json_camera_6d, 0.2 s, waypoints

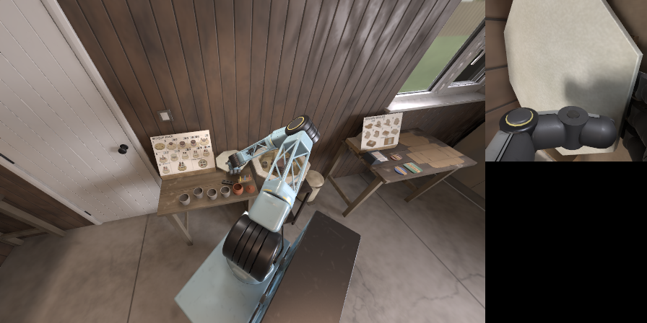R -78 17 1314, -13 9 99, 17 98 -7, 16, tips 0 28 128, 30 68 178, 0 67 178, -30 67 177. Base. Head -52 46. Camera 1032, 0 -69 -72
{"arm": {"position": [-0.078, 0.017, 1.314], "rotation": [0.977, -0.159, 0.145, 0.170, 0.983, -0.066], "gripper": 0.016, "thumb": [0.000, 0.028, 0.128], "index": [0.030, 0.068, 0.178], "middle": [0.000, 0.067, 0.178], "ring": [-0.030, 0.067, 0.177]}, "base": [0.000, 0.000, 0.000], "head": [-0.913, 0.803]}

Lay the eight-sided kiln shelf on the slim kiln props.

{"arm": {"position": [-0.079, -0.002, 1.309], "rotation": [0.977, -0.156, 0.147, 0.150, 0.987, 0.050], "gripper": 0.000, "thumb": [0.000, 0.026, 0.126], "index": [0.030, 0.055, 0.178], "middle": [0.000, 0.055, 0.178], "ring": [-0.030, 0.057, 0.178]}, "base": [0.000, 0.000, 0.000], "head": [-0.912, 0.803]}
